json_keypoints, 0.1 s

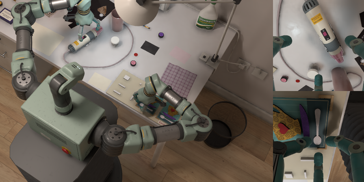R 380 -170 35, -2 15 -99, -88 47 9, 30, tips 0 -23 146, 20 12 147, -20 11 146. L 525 275 138, 0 0 -100, 26 97 0, 105, tips 0 61 147, 53 -30 147, -53 -30 146. Base. Camera -383 -464 1678, 43 19 -88, 53 -85 8
{"right": {"points": [381.4, -188.1, 153.4, 401.5, -181.2, 32.7, 357.6, -157.9, 37.1], "thumb": [0.0, -23.0, 146.1], "index": [20.1, 11.7, 146.6], "middle": [-19.5, 11.2, 146.1]}, "left": {"points": [524.7, 274.9, 258.1, 540.7, 335.1, 137.9, 508.5, 214.0, 138.3], "thumb": [0.0, 60.5, 147.1], "index": [52.6, -30.2, 146.6], "middle": [-52.7, -30.2, 146.5]}, "base": [0.0, 0.0, 0.000]}

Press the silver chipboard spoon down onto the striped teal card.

{"right": {"points": [385.3, -185.0, 159.7, 390.7, -181.2, 37.3, 347.1, -158.0, 46.4], "thumb": [0.0, -22.5, 146.1], "index": [19.7, 11.8, 146.5], "middle": [-19.4, 11.7, 146.0]}, "left": {"points": [524.6, 275.0, 258.2, 540.6, 334.9, 137.9, 508.5, 214.3, 138.4], "index": [52.4, -29.9, 146.7], "middle": [-52.3, -30.1, 146.5]}}
